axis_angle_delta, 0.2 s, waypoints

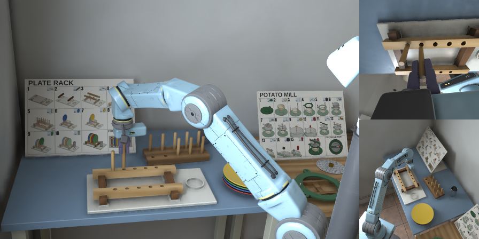R 687 9 984, 0 0 -100, -51 -86 0, 10. Camera -153 886 1638, 52 -75 -40, -80 -60 6

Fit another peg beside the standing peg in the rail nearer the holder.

position: 0.0 -0.1 -0.1; gripper: 0.0
